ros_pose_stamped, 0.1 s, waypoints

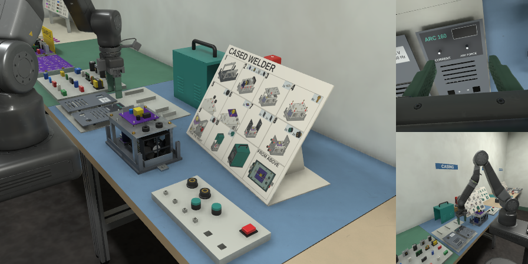R 407 215 897, 0 0 -100, -10 -99 0, 74. Base. Camera -54 -946 1339, 51 74 -44, 82 -57 0
pose: {position: {x: 0.4068, y: 0.2154, z: 0.8967}, orientation: {x: 0.999, y: -0.050, z: 0.001, w: 0.002}}
gripper: {position: 0.0738}
base: {forward: 0.0000, left: 0.0000, turn_left: 0.000}

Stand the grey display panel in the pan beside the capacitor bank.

pose: {position: {x: 0.4089, y: 0.2306, z: 0.8782}, orientation: {x: 1.000, y: -0.005, z: 0.000, w: 0.003}}
base: {forward: -0.0001, left: 0.0000, turn_left: 0.000}
